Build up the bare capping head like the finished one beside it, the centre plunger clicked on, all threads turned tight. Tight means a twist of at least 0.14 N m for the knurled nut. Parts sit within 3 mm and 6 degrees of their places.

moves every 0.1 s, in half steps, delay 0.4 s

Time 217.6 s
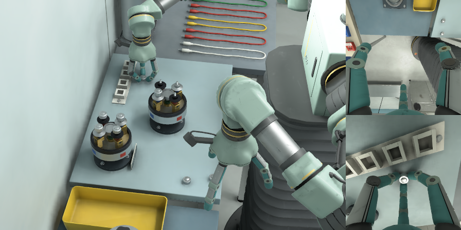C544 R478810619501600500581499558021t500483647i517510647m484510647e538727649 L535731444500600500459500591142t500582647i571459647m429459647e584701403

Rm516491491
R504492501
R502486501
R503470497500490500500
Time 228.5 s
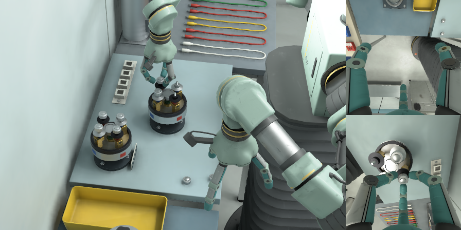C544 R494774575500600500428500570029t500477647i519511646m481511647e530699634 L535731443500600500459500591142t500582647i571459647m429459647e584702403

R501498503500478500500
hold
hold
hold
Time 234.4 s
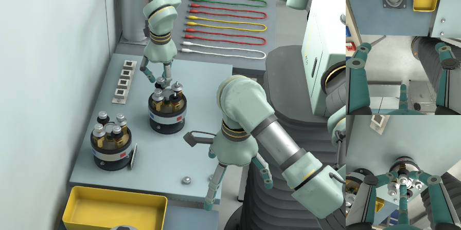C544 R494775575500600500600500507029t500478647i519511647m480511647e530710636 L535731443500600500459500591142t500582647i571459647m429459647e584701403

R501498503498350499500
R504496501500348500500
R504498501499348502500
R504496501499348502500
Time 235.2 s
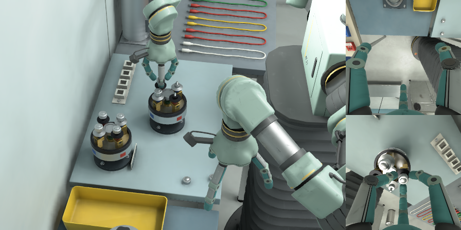C544 R494774575500600500482500598029t500478647i519511647m480511647e530702634 L535731443500600500459500591142t500582647i571459647m429459647e584701403

R504496501500358500500
R501496503500396500500
R504496501500440500500
hold
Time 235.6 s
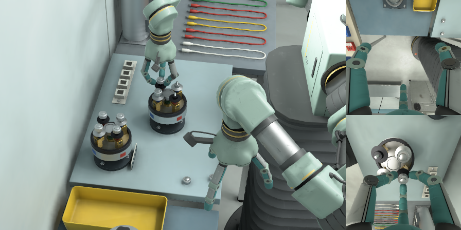C544 R494774575500600500420500560029t500478647i519511647m480511647e530699634 L535731443500600500459500591142t500582647i571459647m429459647e584701403

hold
hold
hold
Rt500506500i495497500m505498500
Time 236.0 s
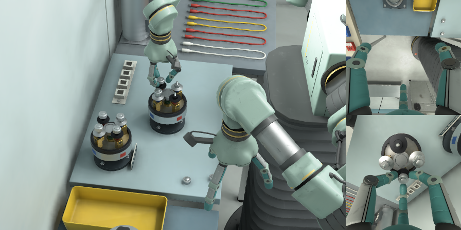C544 R494774575500600500400500499029t500478647i519511647m480511647e530696633 L535731443500600500459500591142t500582647i571459647m429459647e584701403

R501498503500502500500
R501498503500504500500t500506500i495497500m505498500
R501498503500514500500t500501500i499499500m505497500
R504498501500554500500t500504498i495497498m504497498
R504500501500596500500t500509495i489494494m510494494
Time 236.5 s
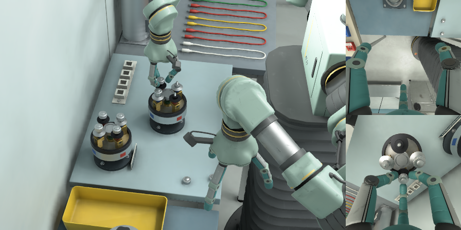C544 R494774575500600500400500498027t500479647i519511647m481511647e530696633 L535731443500600500459500591142t500582647i571459647m429459647e584701403

R503500503500632500500t500513494i484492491m514492492
R501498503500646500500t500510495i487494493m510493494
R501498503500650500500
R501498503500650500500t500511495i486493493m511492493
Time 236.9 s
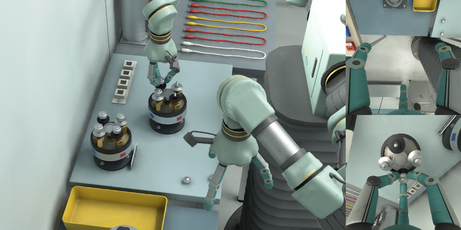C544 R494774575500600500401500512020t500482647i516509647m485509647e530697633 L535731443500600500459500591142t500582647i571459647m429459647e584701403

R501498503499652502500t500512494i484492491m513491492
R501498503500652500500t500513494i483491491m515490491
R501498503502652501500
R502498501500652500500
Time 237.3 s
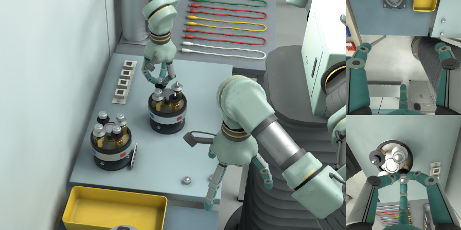C544 R494774575501600500439500579018t500483646i515508646m486509646e530699634 L535731443500600500459500591142t500582647i571459647m429459647e584701403

R504498501502652501500i483492491e496532501
R504498501500652500500
R503498503500650500500
R503496503500650500500
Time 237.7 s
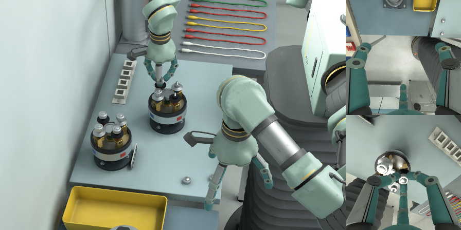C544 R494774575500600500518500598018t500483646i515508646m486509646e530702635 L535731443500600500459500591142t500582647i571459647m429459647e584701403

R503498503500650500500
R504498501500652500500
R502498501500652500500
R502498501500652500500
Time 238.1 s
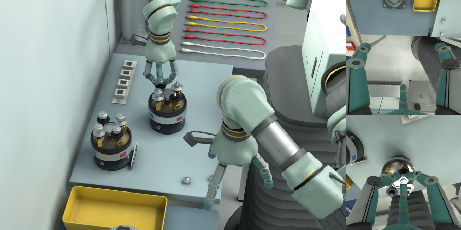C544 R494774575500600500580500560018t500483646i515508646m486509646e530707636 L535731443500600500459500591142t500582647i571459647m429459647e584702403

R501498503500652500500
R503498503500652500500
R503498503500652500500
R503498503500650500500
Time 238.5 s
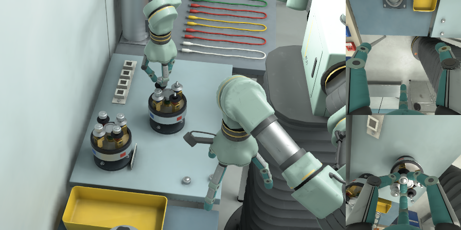C544 R494775575500600500596500471018t500483646i515508646m486509646e530711636 L535731443500600500459500591142t500582647i571459647m429459647e584701403

R502498501501650498500
R502498501500650500500
R502498501500652500500
R504498501500644500500
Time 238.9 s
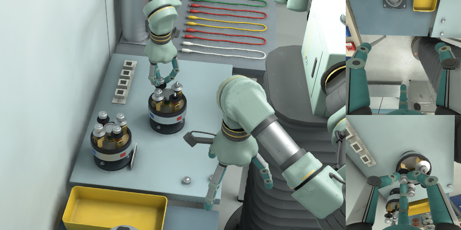C544 R494775575500600500542500409018t500484646i515509646m486509646e530716636 L535731443500600500459500591142t500582647i571459647m429459647e584702403

R504498501500606500500
hold
Rt500509496i488494494m509492495
hold
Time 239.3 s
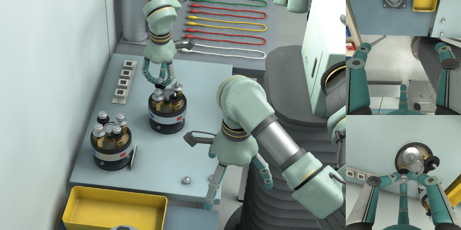C544 R494775575500600500461500408018t500484646i515509646m486509646e530722636 L535731443500600500459500591142t500582647i571459647m429459647e584702403

hold
Rm510492494
R501498503t500505498i494497497m505496497
Rt500501500i500499500m501500500
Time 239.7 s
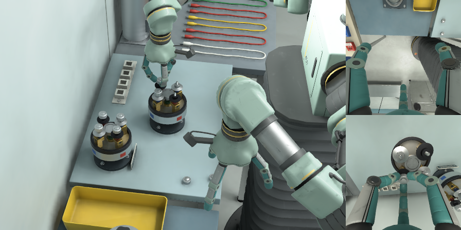C544 R494775575500600500431500428018t500483646i515509646m485508646e530725635 L535731443500600500459500591142t500582647i571459647m429459647e584702403

R501498503500474500500t500498500i501501500m499501500
R501498503500428500500t500497500i502501500m498501500
R501498503500384500500t500496500i503502500m497502500
R503498503500360500500
R504496501498352499500m498501500
R504496501498348499500
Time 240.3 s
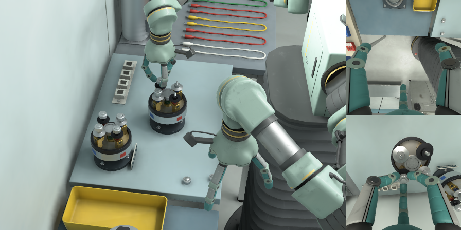C544 R494775575500600500432500426021t500482647i516509647m484509647e530725635 L535731443500600500459500591142t500582647i571459647m429459647e584702403

R504496501498348499500
R501496503499348502500
R501496503499348502500e499476497
R501498503500348500500t500499500
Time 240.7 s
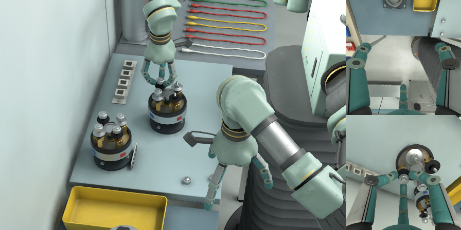C544 R494775575500600500494500400028t500478647i519511647m481511647e530720636 L535731443500600500459500591142t500582647i571459647m429459647e584702403

R502496501500348500500
R504498501500348500500
R504498501498348499500
R504496501498348499500
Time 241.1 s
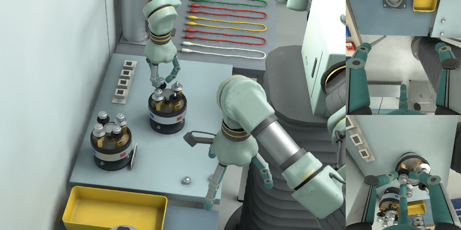C544 R494775575500600500571500429028t500478647i519511647m481511647e530714636 L535731443500600500459500591142t500582647i571459647m429459647e584701403

R501498503500348500500
R501496503499348502500
R501498503499348502500
R504496501498348499500
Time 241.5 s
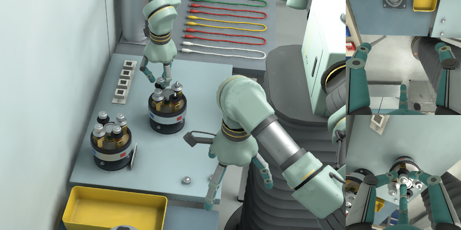C544 R494774575500600500600500506029t500477647i519511647m481511647e530710636 L535731443501600500459500591142t500582647i571459647m429459647e584701403

R504498501500348500500
R501496503500348500500
R501498503500348500500
R501496503498348499500
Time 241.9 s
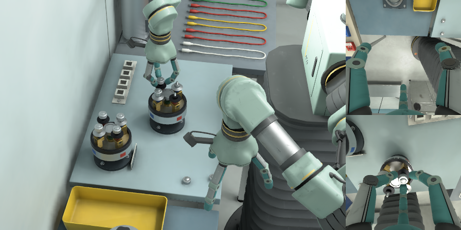C544 R494774575500600500561500579029t500477647i519511647m481511647e530705635 L535731443500600500459500591142t500582647i571459647m429459647e584701403

R503498503498348499500
R504496501498348499500
R504498501500348500500
R504498501500348500500
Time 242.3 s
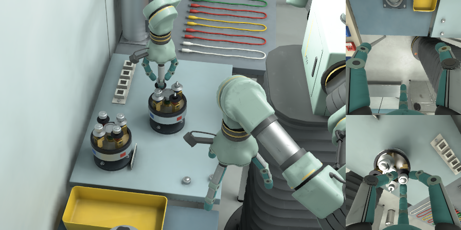C544 R494774575500600500482500598029t500477647i519511647m481511647e530701634 L535731443500600500459500591142t500582647i571459647m429459647e584701403

R501498503499372502500
R501496503500418500500
R501498503500460500500
R501496503500488500500
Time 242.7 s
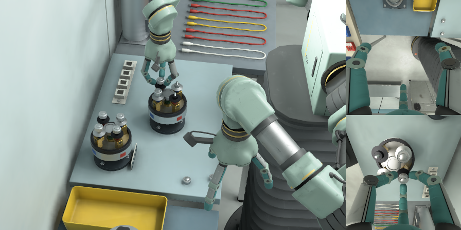C544 R494774575501600500414501552029t500477647i519511647m481511647e530698633 L535731443500600500459500591142t500582647i571459647m429459647e584701403

hold
hold
R504498501t500505500i496497500m504498500
R504498501500502500500t500506500i495497500
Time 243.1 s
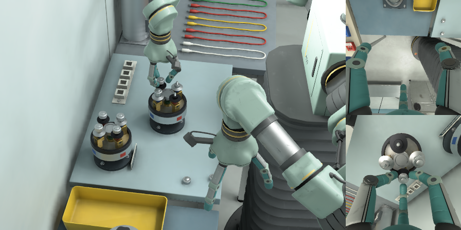C544 R494774575500600500400500498029t500477647i519511647m481511647e530696633 L535731443500600500459500591142t500582647i571459647m429459647e584701403

R504498501500504500500t500506500m504498500
R504498501500514500500t500501500i499499500m505497500
R501498503500554500500t500504498i495497497m504498498
R501498503500596500500t500509496i489493494m510494495
R502498501500632500500t500511495i486493493m511493493
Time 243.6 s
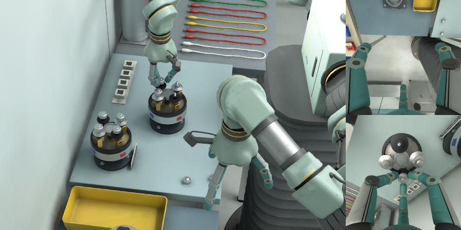C544 R494774575500600500400500496023t500481647i517510647m483510647e530696633 L535731443500600500459500591142t500582647i571459647m429459647e584701403

R504498501500646500500
R504498501499650502500
R504498501499650502500t500511495i485494493m511491494
R504498501500650500500t500512494i483493491m512490492e497528503
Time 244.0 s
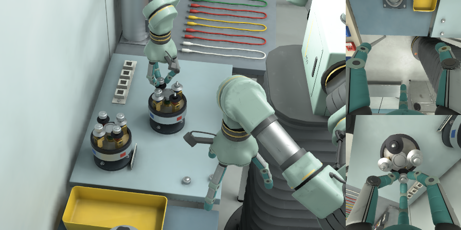C544 R494774575501600500402500519020t500482647i516509647m485509647e530696633 L535731443500600500459500591142t500582647i571459647m429459647e584701403

R504498501500652500500t500513493i482492490m514489491
R501498503500652500500
R501496503500652500500t500513494
R501496503500652500500
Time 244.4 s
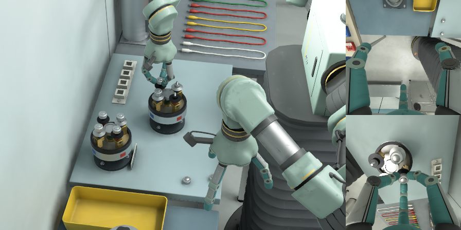C544 R494774575500600500446500584019t500483647i516508647m486509646e530699634 L535731443500600500459500591142t500582647i571459647m429459647e584701403

R503496503500652500500
R504498501500652500500
R504498501500652500500
R504498501500652500500
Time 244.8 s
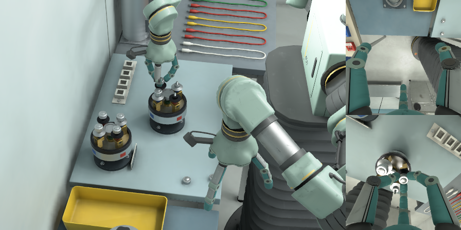C544 R494775575500600500517500599018t500483646i515508646m486509646e530703635 L535731443500600500459500591142t500582647i571459647m429459647e584702403

R504498501500650500500
R503498503500650500500
R503498503500650500500
R501498503501652498500
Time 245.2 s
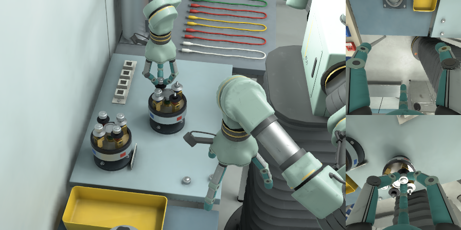C544 R494775575500600500590500544018t500483646i515508646m486509646e530707636 L535731443500600500459500591142t500582647i571459647m429459647e584702403

R502498501501652498500e495538496
R502498501500652500500
R504498501500652500500
R504498501500652500500
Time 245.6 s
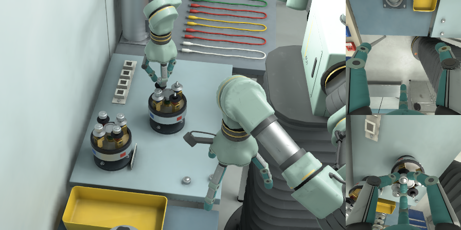C544 R494775575500600500593500462018t500483646i515508646m486509646e530711636 L535731443500600500459500591142t500582647i571459647m429459647e584702403

R503498503500652500500i482493491m513488491
R504498501500650500500
R502498501500642500500
R502498501500604500500
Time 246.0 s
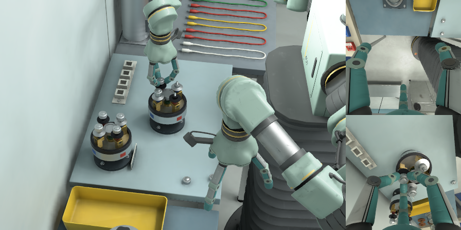C544 R494775575500600500543500410018t500483646i515508646m486509646e530717636 L535731443500600500459500591142t500582647i571459647m429459647e584702403

R502498501500560500500
Rt500509496i489494495m510492494
hold
hold
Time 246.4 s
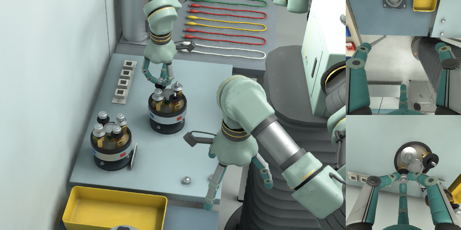C544 R494775575500600500453500412018t500483646i514509646m485508646e530723636 L535731443500600500459500591142t500582647i571459647m429459647e584702403

Rm511492494
Rt500505498i494497497m506496497
R503498503500498500500t500501500i499500500m500499500
R503498503500472500500t500499500i501501500m499501500
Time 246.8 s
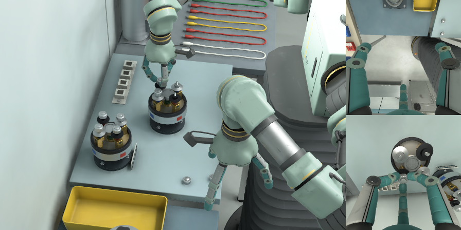C544 R494775575500600500431500427019t500483646i515509646m484508646e530725635 L535731443500600500459500591142t500582647i571459647m429459647e584702403

R503498503500428500500t500497500i502501500m498501500
R501498503500386500500t500496500i503502500m497501500
R501498503500362500500
R501498503500354500500i502501500
R503498503498352499500m500501500
R503498503498350499500m500501500
